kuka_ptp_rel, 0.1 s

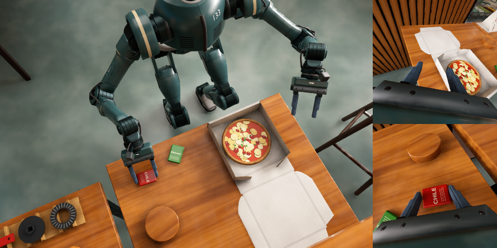R joints 14 46 5 116 -142 80 21, 517 -401 20, 73 -6 -68, -9 -100 -2, 68. L joints 50 38 -20 111 -122 81 8, 566 193 157, 71 -44 -55, -52 -85 1, 60. Torso joints 248. Base. Camera 841 -332 1189, -36 12 -92, 39 92 -3

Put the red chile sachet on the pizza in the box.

R: PTP_REL {A1 1.96, A2 0.71, A3 -0.16, A4 0.20, A5 1.06, A6 1.78, A7 0.34}
R: GRIP(64.9)
